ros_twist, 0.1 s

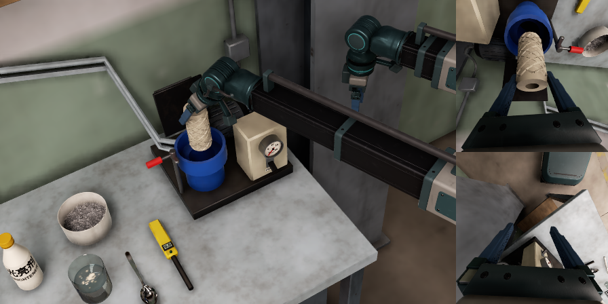R 469 -323 1068, 0 0 -100, 0 100 0, 80. L 860 -193 1109, 49 -28 -83, 49 87 0, 61. Camera 363 810 2164, 26 -62 -74, -95 -29 -9

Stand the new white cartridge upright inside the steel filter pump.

right_twist: {linear: {x: 0.000, y: 0.000, z: 0.000}, angular: {x: 0.00, y: 0.00, z: 0.00}}
right_gripper: {position: 0.080}
left_twist: {linear: {x: 0.012, y: -0.008, z: -0.003}, angular: {x: 0.00, y: 0.00, z: 0.00}}
left_gripper: {position: 0.051}
